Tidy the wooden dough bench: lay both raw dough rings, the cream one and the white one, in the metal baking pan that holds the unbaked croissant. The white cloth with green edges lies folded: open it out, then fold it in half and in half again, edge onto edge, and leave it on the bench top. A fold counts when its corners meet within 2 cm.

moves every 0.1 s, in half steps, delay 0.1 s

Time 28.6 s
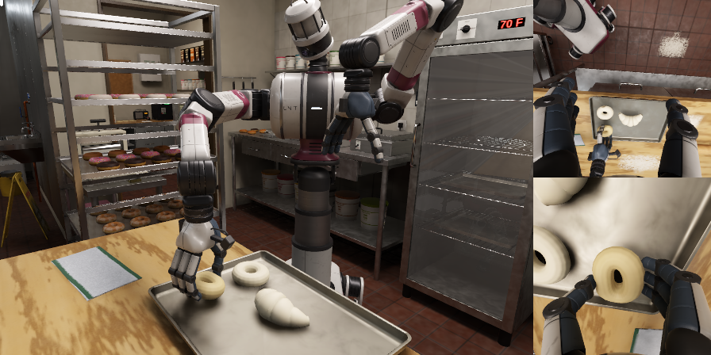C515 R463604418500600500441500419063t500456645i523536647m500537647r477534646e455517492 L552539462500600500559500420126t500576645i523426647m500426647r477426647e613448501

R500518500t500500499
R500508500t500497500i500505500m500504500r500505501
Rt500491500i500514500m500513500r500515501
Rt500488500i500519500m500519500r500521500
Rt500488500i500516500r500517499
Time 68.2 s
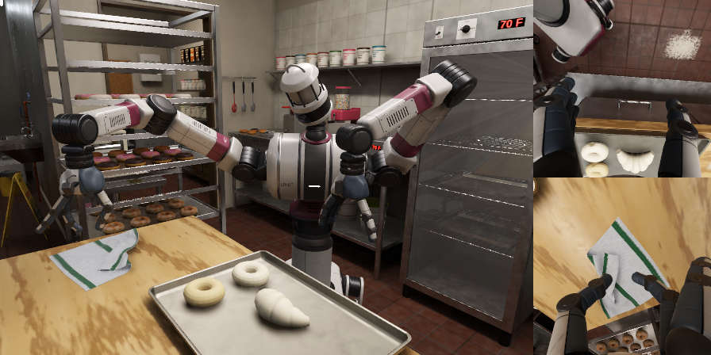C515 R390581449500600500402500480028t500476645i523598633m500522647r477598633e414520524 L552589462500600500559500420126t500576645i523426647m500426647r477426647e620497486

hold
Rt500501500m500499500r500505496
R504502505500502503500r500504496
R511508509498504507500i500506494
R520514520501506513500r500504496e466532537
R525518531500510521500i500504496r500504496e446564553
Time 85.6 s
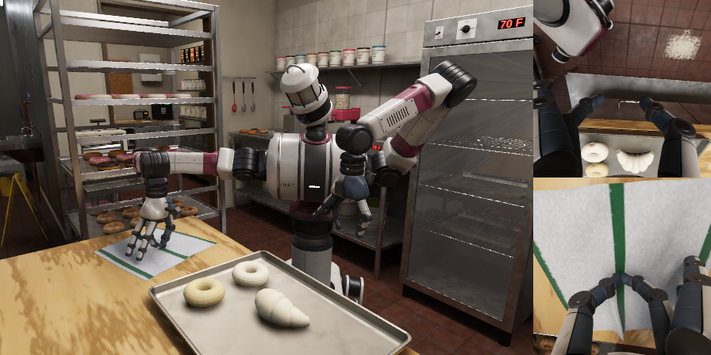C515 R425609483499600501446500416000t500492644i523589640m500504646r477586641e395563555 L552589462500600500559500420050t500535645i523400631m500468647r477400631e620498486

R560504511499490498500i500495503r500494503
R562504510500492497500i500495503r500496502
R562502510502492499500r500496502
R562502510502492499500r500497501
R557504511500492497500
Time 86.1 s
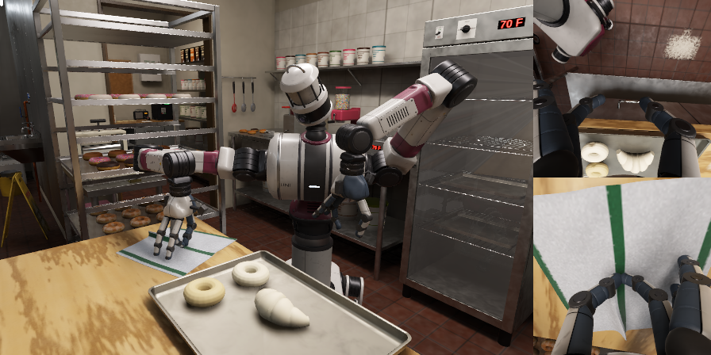C515 R441609485499600500453500412000t500492644i523583643m500504646r477580644e396558549 L552589462500600500559500420050t500535645i523400631m500468647r477400631e620498486

R550504509500492497500
R541504507502494499500r500499500
R528504505502496499500
R515502502
R507502502
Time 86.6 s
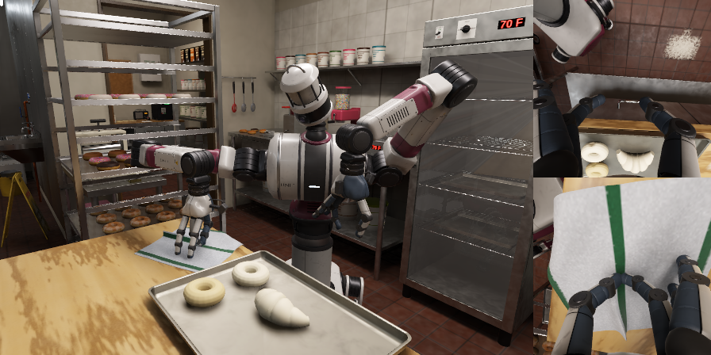C515 R451609487500600501457500410000t500492644i523582644m500504646r477577645e397554544 L552589462500600500559500420050t500535645i523400631m500468647r477400631e620498486

hold
hold
R500504500500500500500
hold
hold
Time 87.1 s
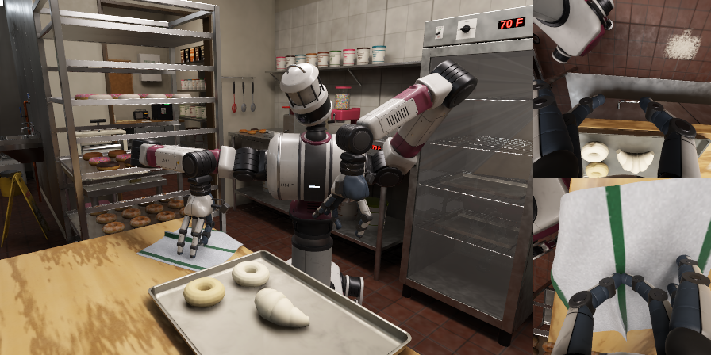C515 R452609487500600500458500409000t500492644i523582644m500504646r477577645e397554544 L552589462500600500559500420050t500535645i523400631m500468647r477400631e620498486

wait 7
R500496500t500512494m500481490r500502500 L491500502500504500500
R500486500t500519489i500501499m500471481r500503499 L478500506500510503500e498512483
R496470501t500522487i500500499m500467477r500501500 L461500510501518504500e497528463
R493460504t500521488m500468478 L447502512501524507500e489540448
R480460510499500498500t500510493i500506497m500481487r500506497 L434504516501532507500e480546441
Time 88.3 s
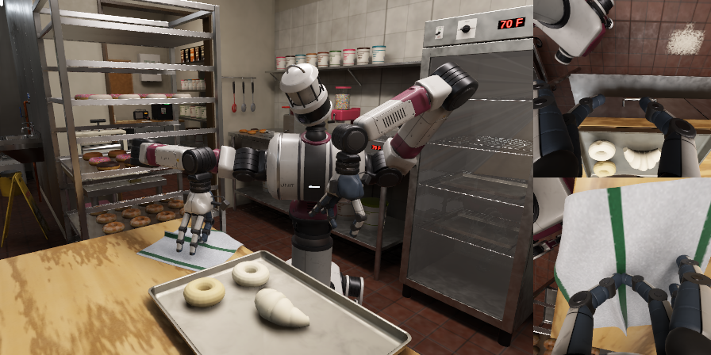C515 R452606487500600500457500409000t500493644i523582643m500504646r477579644e397554544 L548589463499600500553501416050t500535645i523400631m500468647r477400631e620500482

R465464518499502498500t500489500i500512493m500507498r500514492 L424504519501536510500e468550440
R448472529499502496500t500476501i500513491m500527501r500514492 L422502520501536510500e462546448
R437480534499504496500t500478502i500513491m500529502r500513491 L422502520501536510500e449534463
R431484539499504496500t500480501i500511491r500512490 L421504519502536509500
R429486541499502496500e503552567 L421504519501536510500
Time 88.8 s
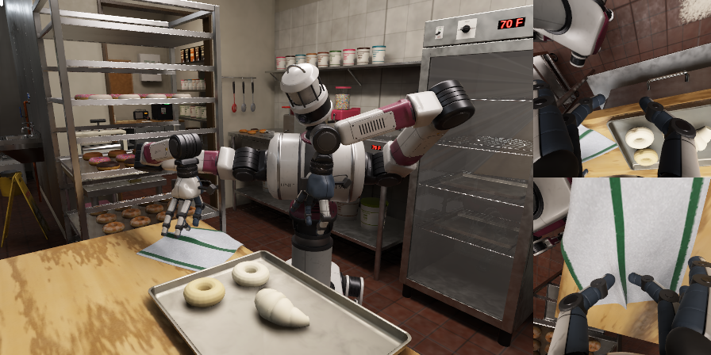C515 R441597493503600499456500410028t500477645i523595635m500522646r477593637e396562556 L528589468492600502525504403050t500535645i523400631m500467647r477400631e610511469

R434486537497502497500r500506495e506536559 L424502519501536510500
R443488532499504498500i500504496r500502499e507524550 L424502519501536510500
R458494521i500504496r500501500 L420508515501534510500
R472496514 L416508513501532510500
R487498509500500500500 L415508516498530510500
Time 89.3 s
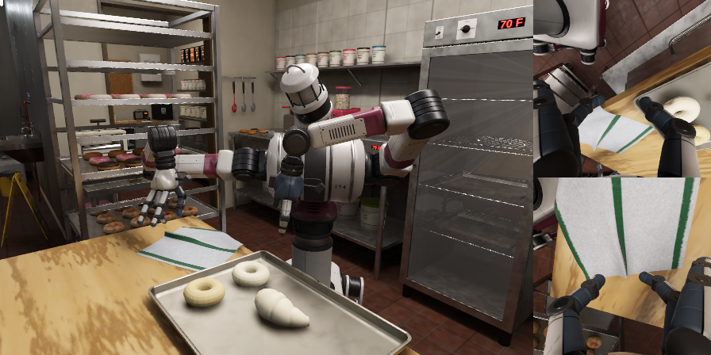C515 R425594502506600497454500411049t500465645i523599632m500533647r477603629e398572570 L507590473485599507491506401050t500535645i523400631m500467647r477400631e593517464

L414510514498528510500
Ri500504496 L412514508498526510500
L413512507498526510500
L420510509495524510500
Ri500504496 L430510508497522508500
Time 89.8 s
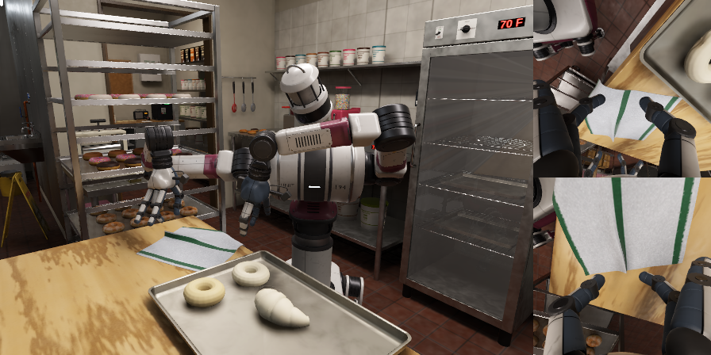C515 R424594503506600497454500411050t500465645i523598633m500533647r477602630e398573571 L484593476481597511465504406050t500535645i523400631m500467647r477400631e574525464

L449508505498516507500
R500500500 L467506502500510506500
L486502502
Ri500504496
L500500500
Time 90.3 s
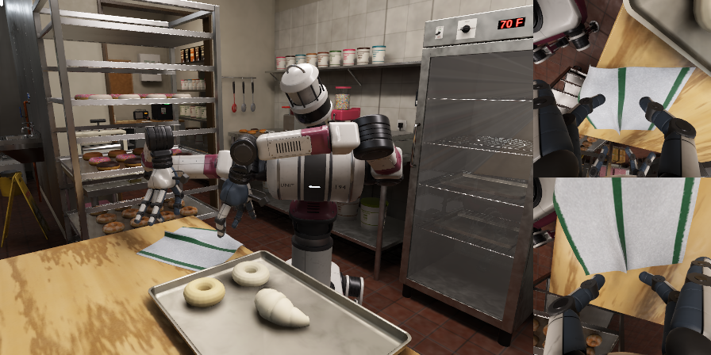C515 R424594503506600497454500411050t500465645i523598633m500533647r477602630e398573571 L472595478477597512453500412050t500535645i523400631m500467647r477400631e564531465

hold
hold
R499506496t500495500i500504496m500505500 L500504500500498500500t500505500m500494500
R499514493 L499512498499496498500
R497524487500498503500 L500522497499494498500
R497534484501496504500 L500530497499490498500m500498500
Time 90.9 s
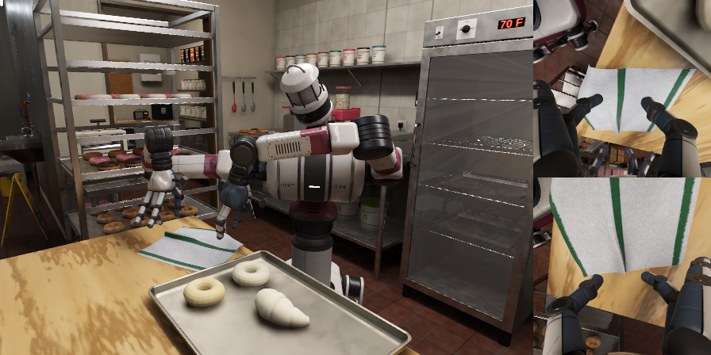C515 R424596502506600497454500411057t500462645i523598633m500536647r477602630e398573571 L472597477477597511455500411057t500538645i523400631m500463647r477400631e564531466

R497540481501496504500i500504496 L500536497499488498500
R495542483498498504500 L500538497499490498500
R495538488 L500534497500494500500
R498530494498498501500 L502530499500496500500
R500520497 L500520500
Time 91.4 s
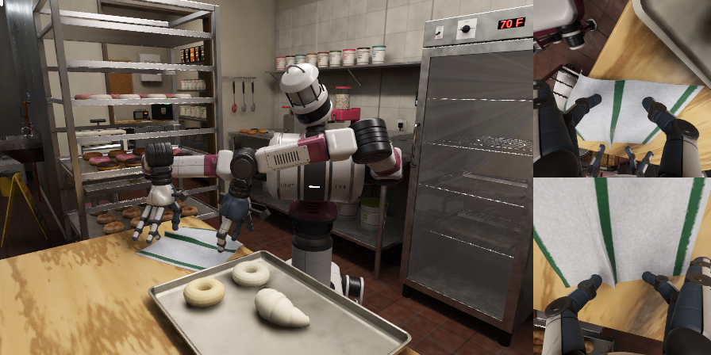C515 R422606498503600497456499410059t500461645i523597634m500537647r477602630e398573571 L472606477477597509462500407059t500540645i523400631m500462647r477400631e563533465

R500512500i500504497 L500512500
R500506500500500500500 L500506500
hold
Ri500504496
hold
Ri500504497
R500502500i500503498 L500502500
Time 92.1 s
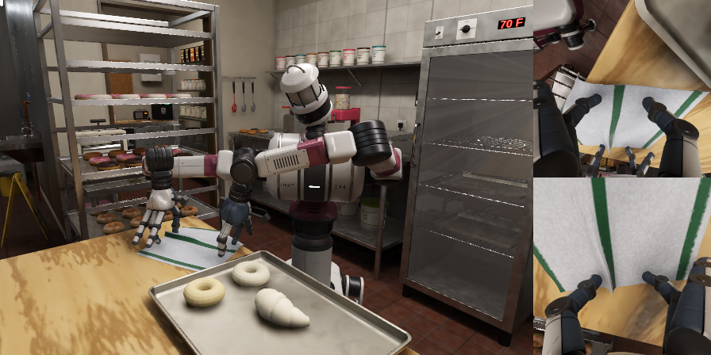C515 R422608498503600497456498410059t500461645i523599632m500537647r477602630e398573572 L472608477477597509463500407060t500540645i523400631m500462647r477400631e562534465

R500504500502500499500i500504497 L498504501
R500506500i500501499 L498506501
R500506500
R500506500
Rm500501500 L499502498
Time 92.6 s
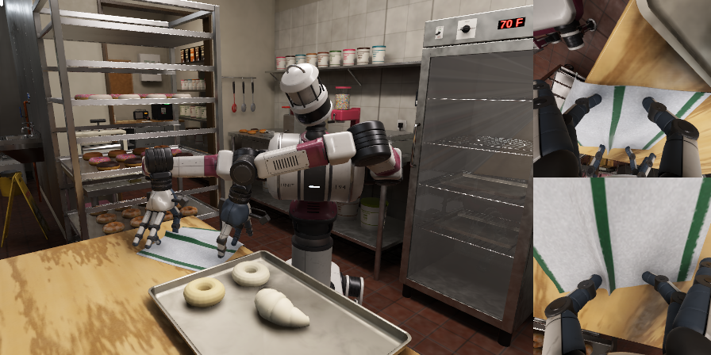C515 R422609497503600498456499410059t500461645i523602629m500537647r477602630e398573572 L472609477478597509463500407060t500540645i523400631m500462647r477400631e562534465

R500506500
L499504498
Rt500502500m500497500 L498504501t500498500i500498498m500503500r500498498
Rt500505500i500497502m500492499r500498502 Lt500494499i500500499m500509499r500500499
Rt500507500i500494505m500489499r500494505 Lt500493499i500504503m500511499r500504503
Ri500494505m500490499r500492506 L499504498t500492499i500506505m500510499r500506505
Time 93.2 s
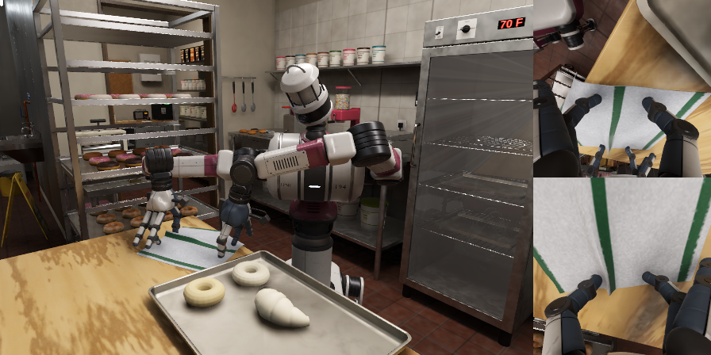C515 R423609498503600498457499410055t500462645i523601631m500534646r477601630e398573572 L471609477477597509463500407054t500537645i523402633m500465646r477402633e562535465

Rt500508499i500494505m500492499r500493506 Lt500492499i500505504m500509499r500505504
Ri500494505m500495500r500494505 L500504500t500494500i500503502m500505500r500503502
Rt500506500i500493505m500498501r500493504 Li500501500m500503500r500501500
Ri500496503m500500501r500499501 Li500498498m500501500r500498498
Rt500503501i500499500m500501501r500503498 L498506501t500498500i500496497m500500501r500496497
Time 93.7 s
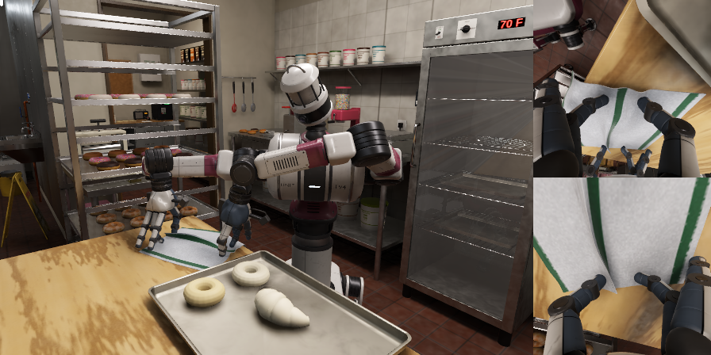C515 R423609498503600498456500410040t500468644i523593637m500525645r477592638e398573572 L471609477477597508463499407041t500532644i523409639m500473645r477409639e562535465

Rt500500501i500506496m500503501r500505497 Lt500500501i500493495m500498501r500493495
Rt500498501i500509493m500505501r500507495 Lt500502501i500491493m500496501r500491493
Ri500511492m500506501r500505496 Li500492493m500495501r500492493
Rt500497501m500506501r500506495 Lt500503500m500494501
Rm500506501r500506495 L499504498m500494501
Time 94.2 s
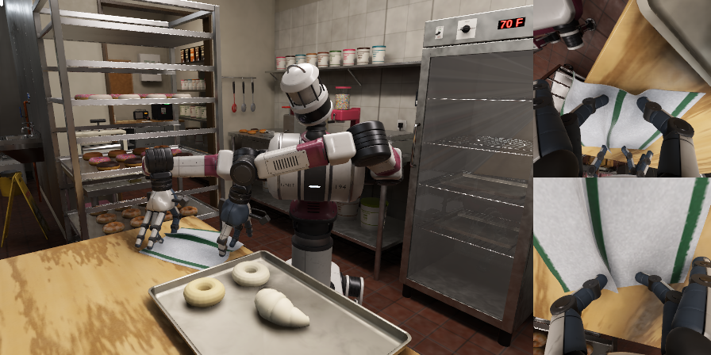C515 R423609498503600498456500410041t500469645i523599633m500528646r477596635e398573572 L471609477477597508463499407041t500531645i523400631m500472646r477400631e562535465

Rt500496501m500506501r500505495 Lt500504500i500499499m500494501r500499499
Rt500496500 Lt500503501
Rt500499500m500503500 L498506501t500498500m500502500
R500504500m500501500 Lt500494499i500504503m500508499r500504503
Rt500504499i500499500m500494499r500503498 Lt500493499i500506505m500510499r500506505
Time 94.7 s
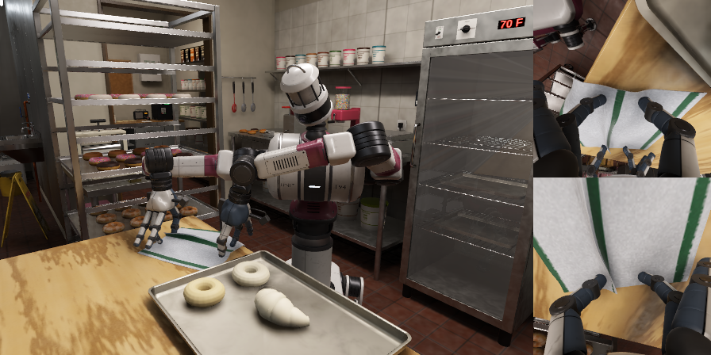C515 R423609498503600498456499410046t500468645i523601630m500531646r477599633e398573572 L471609477477597509463499407046t500533645i523398629m500470646r477398629e562535465

R500506500t500507499i500496503m500489498r500499501 L500504500i500506505r500506505
Ri500493506r500495503 Lt500494499i500506505m500507499r500506505
Rt500507500i500494505m500492499r500493506 L500506500t500494499i500506505m500505499r500506505
Rt500506500i500496503m500495500r500494505 Lt500494499i500507505m500505499r500507505
Rt500506500i500496502m500496500r500493504 Lt500495500i500507504r500507504
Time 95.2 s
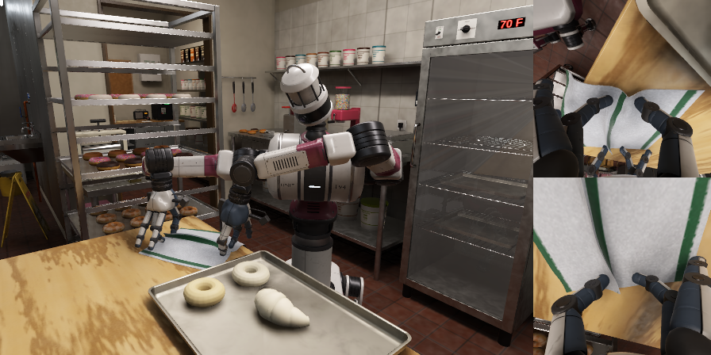C515 R423609498503600498456500410031t500473644i523593637m500521644r477595636e398573572 L471609477477597508463499407029t500527643i523405636m500480645r477405636e562535465

R499500498500500500500t500499501i500510491m500506502r500507494 L499500498500500500500i500507504m500502500r500507504
Rt500497502r500508494 Li500507504m500502500r500507504
R500502500t500495502i500511491r500511491 Lt500497500
Lm500502500
Rt500496501r500506495 Lt500497500m500502500
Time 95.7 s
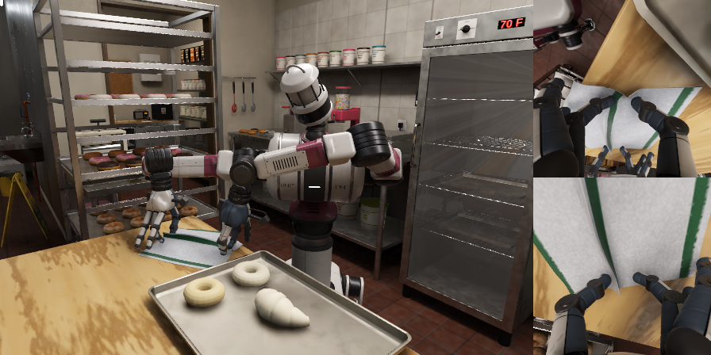C515 R423609498503600498456500410032t500475645i523601630m500524646r477597634e398573572 L471609476477597508463499407021t500522643i523415642m500483644r477415642e562535465

L500502500
Lt500500501i500498499m500499501r500498499
Rt500501500m500499500 Li500497498r500497498
Rt500505499i500498502m500494499r500498502 L500504500t500502501i500491495m500497501r500491495
R500506500t500507498i500495505m500490497r500494505 Lt500504501i500487491m500494501r500487491
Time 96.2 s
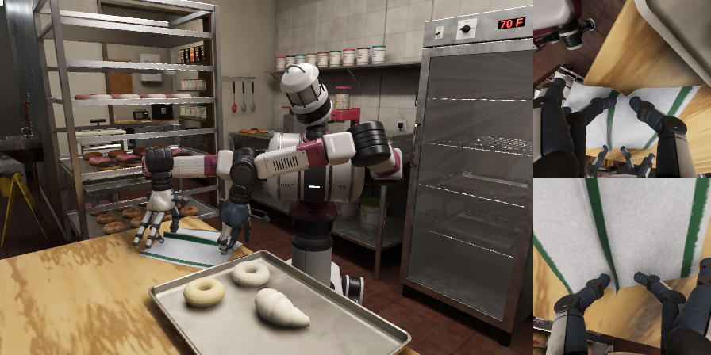C515 R423609498503600498456500410033t500474645i523602629m500525646r477603629e398573572 L471609476477597508463499407018t500520644i523415641m500484645r477415641e562535465

Rt500507498i500494505r500493506 L498506501t500505501i500487491m500493501r500487491
Rt500505499i500494505m500495499r500493505 Lt500505501i500489491m500493501r500489491
Rt500496501i500504497m500506502r500504496 Lt500506502m500494502
R499504498t500498501m500503502r500506495 L499506498t500501501m500499501
R499506498t500497502m500504502 Lt500497500i500501501m500505499r500501501
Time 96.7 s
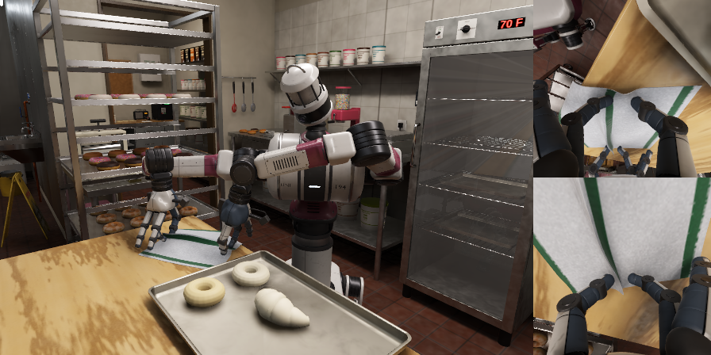C515 R423609498503600498457500410020t500479643i523597634m500517645r477596634e398573572 L471609477477597508463499407025t500522644i523399630m500479645r477399630e562535465

Rt500499501m500500501 Lt500495499i500505504m500509498r500505504
Rt500502500i500497502m500495499r500498502 Li500506505r500506505
Rt500504499i500494505m500493498r500494505 Lt500495499i500506505m500506499r500506505
Ri500494505m500493498r500492506 Lt500496499i500506505m500504499r500506505
Rt500504500i500494505m500495499r500493506 Lt500496500i500507505r500507505
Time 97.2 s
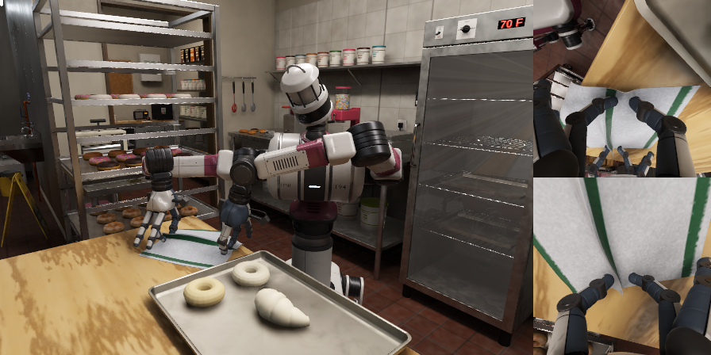C515 R423609498503600498457500410018t500480643i523599632m500516645r477601631e398573572 L471609476477597508463499407014t500519643i523404634m500487644r477404634e562535465

Rt500503500i500494505m500497499r500494505 Lt500496500i500507504m500503500r500507504
Rt500503500i500493505m500497500r500493505 Li500507504r500507504
R499500498500500500500t500496502i500508493m500505503r500508493 L499500498500500500500t500497500i500507504r500507504
Rt500499501i500508493m500501501r500509492 Lt500496500i500507504m500504499r500507504
Rt500503500i500502498m500495499r500508494 Li500507504m500505499r500507504
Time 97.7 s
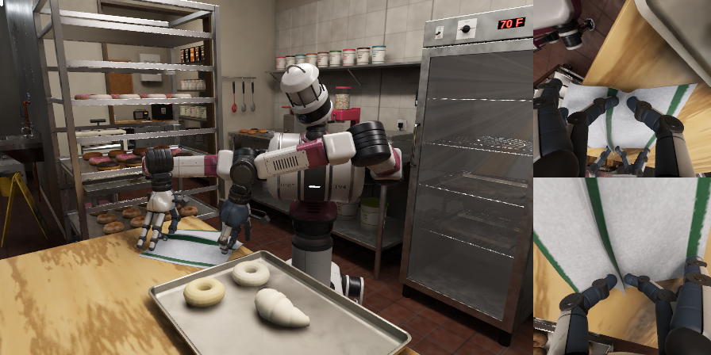C515 R423609498504600498457500410010t500483643i523592638m500511644r477590639e398573572 L471609476477597508463499407009t500515643i523413640m500488645r477413640e562535465

Ri500494505r500499500 Lt500497500i500507503r500507503
Ri500494505r500496503 Lt500497499m500504499
R500502500i500493505r500495504 L500502500t500498500i500502501r500502501
Ri500496503m500500501r500494504 Lt500499500i500497499m500500501r500497499
R500504500t500500501i500499500m500502501r500496502 L500502500i500494498m500499501r500494498
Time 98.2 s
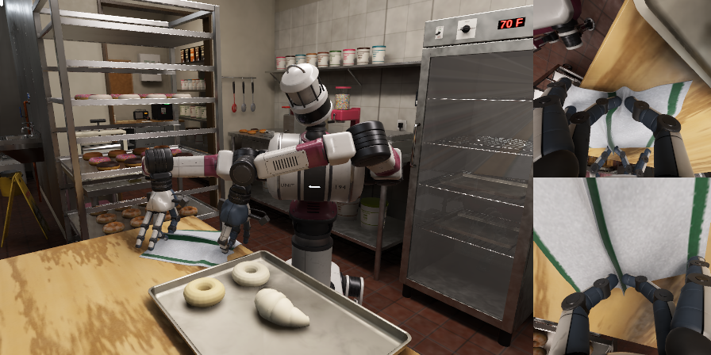C515 R423609498503600498457500410003t500486643i523592638m500507644r477593637e398573572 L471609476477597508463499407003t500512643i523422645m500492644r477422645e562535465

Rt500499501i500506496m500505502r500504497 L500504500t500502501i500488493m500497501r500488493
R500504500t500498502i500509493m500507502r500511492 Lt500504502i500486492m500494502r500486492
Rt500497502i500510492m500507502r500512491 Li500487491m500494502r500487491
Ri500505496r500508493 Lt500505502i500487490m500494502r500487490
Rt500496502i500504496m500505502 L499506498t500505502i500494495m500495502r500494495
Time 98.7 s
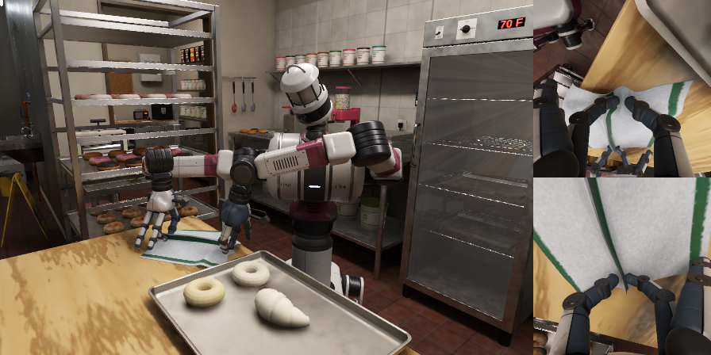C515 R423609498503600498457500410007t500486643i523598634m500512645r477598633e398573572 L471609476477597508463499407007t500513644i523405636m500488645r477405636e562535465

Rt500495502i500504496m500505502 Lt500506502i500496497m500495502r500496497
Rr500504497 Lt500506502i500496497m500495502
Rt500495503m500505502r500503498 Lt500507502i500496496m500494502r500496496
Rt500493503m500507502r500503497 Lt500508502m500493502
R499504498t500483502m500517501r500501499 L499504498t500518501i500496496m500483501r500497497
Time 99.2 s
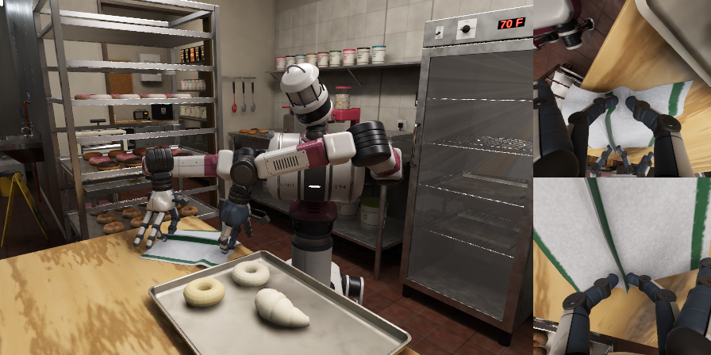C515 R423609498503600498457500410010t500486644i523602629m500513646r477602630e398573572 L471609476477597508463499407010t500514644i523401632m500487646r477401632e562535465

R500502500t500471500m500527500 L499500498t500528500i500498498m500472500
R499498498t500464498m500533498r500502498 L497496500t500534498m500465499
R499494498t500468497m500528497 L498492501m500469498
R497490497500498500500t500483498m500517498 L500490503t500507499m500484498
R499492496500496500500t500502500m500497500 L503492503500498500500t500496501i500498498m500504501
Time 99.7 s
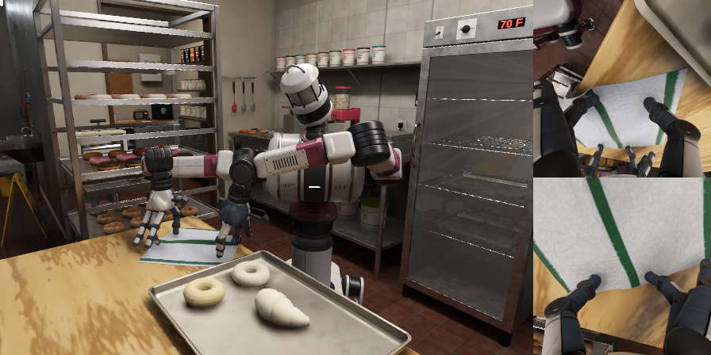C515 R423608497504600498457500410073t500455644i523602629m500545646r477601631e398573571 L471608476477597508463499407073t500545644i523402633m500454646r477398629e562534465

R499496493500496500500t500510501m500489502 L503498503t500492501m500512501
R498498491500494500500m500488502 L503500503500498500500
R496500493502494499500t500507501 L501500504500498500500m500507501
R496502493503496500500 L501500504500498500500
R496502493501496502500 L501502504500498500500
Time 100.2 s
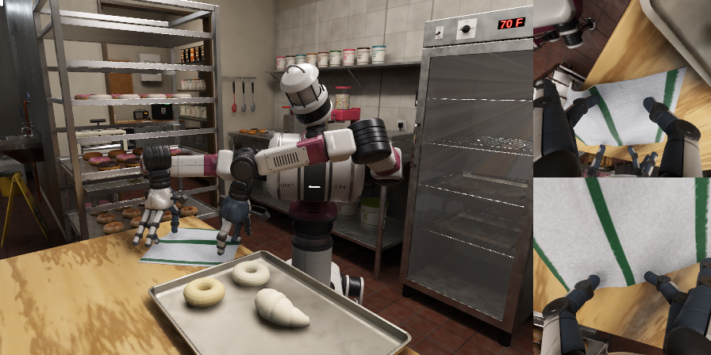C515 R422607496504600499461501408063t500458644i523602629m500540647r477601631e397571569 L471607477477597507465498407062t500541645i523404635m500460646r477398629e562533465

R498500491500494500500 L503502503500498500500m500501500
R498500491 L501500504500498500500
R496500493500496500500 L501500504500498500500
hold
R499502498502498499500
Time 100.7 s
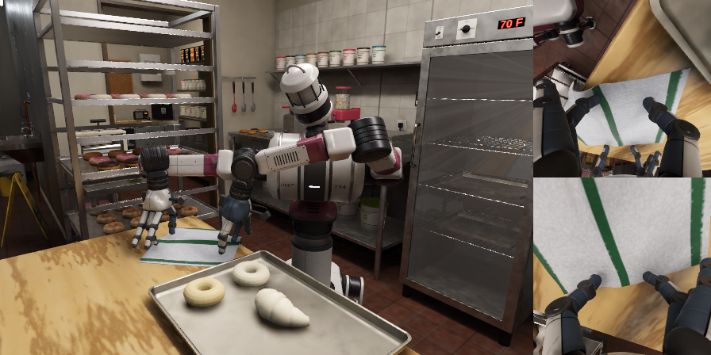C515 R421607494504600500465501406061t500460645i523602629m500538647r477601631e397570567 L472607479477597507466498406060t500540645i523404635m500462647r477398629e562532466

hold
L500500500500498500500
R500500500
hold
hold
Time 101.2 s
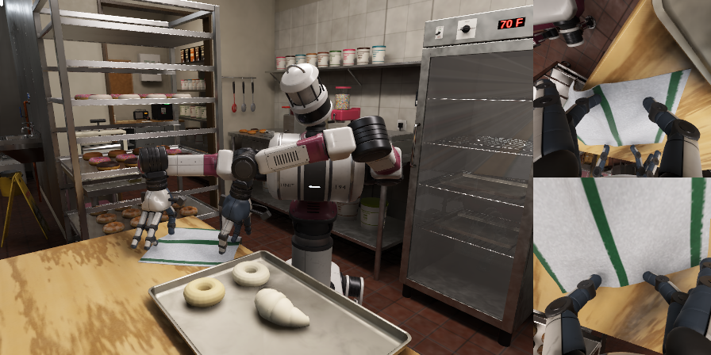C515 R421607494504600500465502406061t500460645i523602629m500538647r477601631e397570567 L472607479476597506467498406060t500540645i523404635m500462647r477398629e562532466

L500504500m500499500
L500504500503500500500
L500504500506502500500
L502504499507502502500
L502504499507500502500
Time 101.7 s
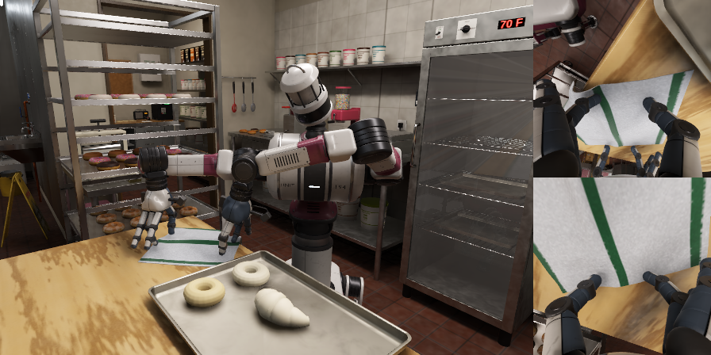C515 R421607493504600500465502406061t500460645i523602629m500538647r477601631e397570567 L472608479476597509466501406061t500540645i523404635m500462647r477398629e563533465

L500504500506500500500
L500502500503500500500
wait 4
L500502500
hold
L500502500
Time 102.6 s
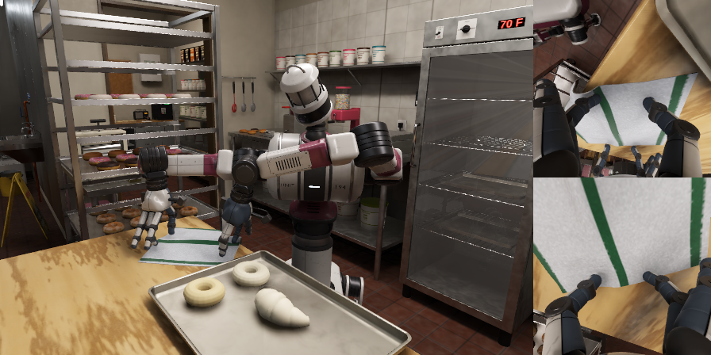C515 R421607493504600500465502406061t500460645i523602629m500538647r477601631e397570567 L472608479476596512467503406061t500540645i523404635m500462647r477398629e563535464

L499502498
L496502498
L493502495
L491502492501500502500
L486500491
L484500488
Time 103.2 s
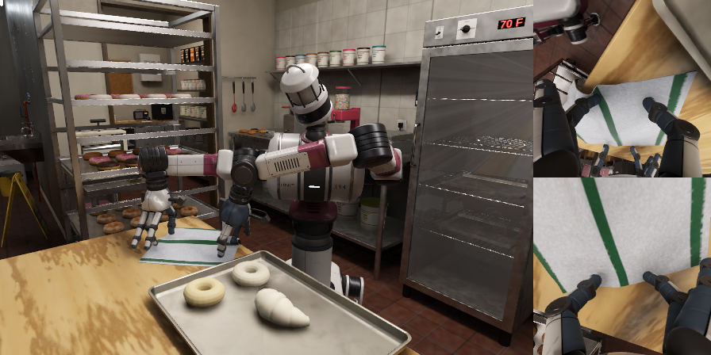C515 R421607494504600500465502406061t500460645i523602629m500538647r477601631e397570567 L471609478475596512467503406060t500540645i523404635m500461647r477398629e563536464

L484502488
L486500491500500503500t500501501e495522494
L489500491
L493500492e501524492
L496502495
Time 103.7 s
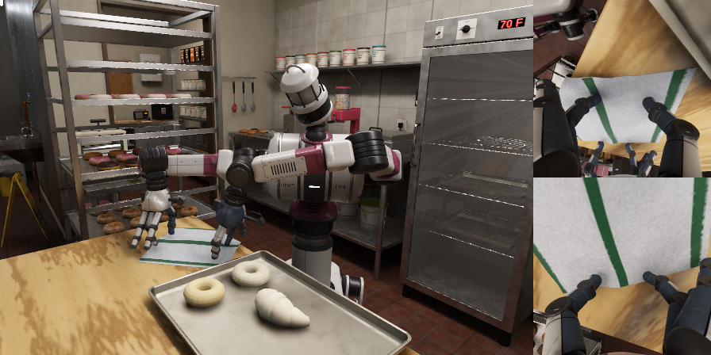C515 R421607493504600500465502406061t500460645i523602629m500538647r477601631e397570567 L467609475474596513466503406061t500540645i523404635m500461647r477398629e561540463

hold
hold
Lt500501500
hold
hold
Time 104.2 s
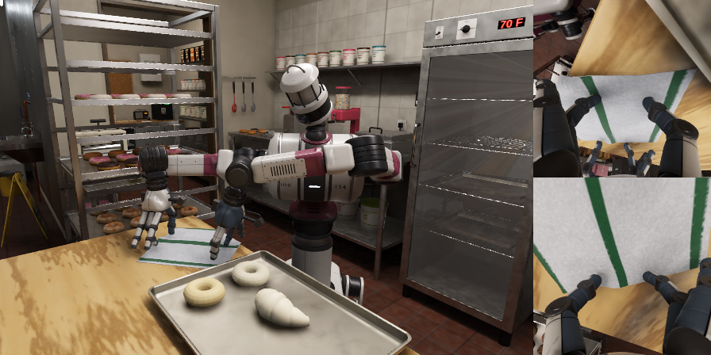C515 R421607494504600500465502406061t500460645i523602629m500538647r477601631e397570567 L466609474474596512467503406060t500540645i523404635m500461647r477398629e560542463

Lt500501499
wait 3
L498502501
hold
L499502498t500501501
L497504497501500502500
L493504495503502503500
